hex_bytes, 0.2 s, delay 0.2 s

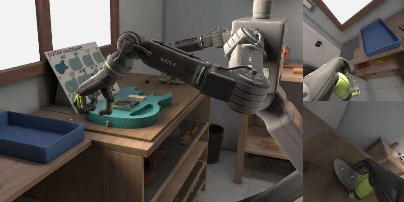R 122 467 1937, 0 100 1, 45 -1 89, 55, tips 15 12 125, 24 82 125, 6 81 126, -9 40 62, -21 39 56. L -150 310 862, 0 100 0, 100 0 -2, 11, tips 17 -28 106, 17 -65 108, 7 -44 74, -10 -40 66, -21 -39 59. Base. Camera 496, 0 29 96, 100 -1 0

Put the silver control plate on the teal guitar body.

8018007D6800800800968800800800800800800800800800800800800800800800800800800800800800E17800800800800800800800800800800800800800800800800800800
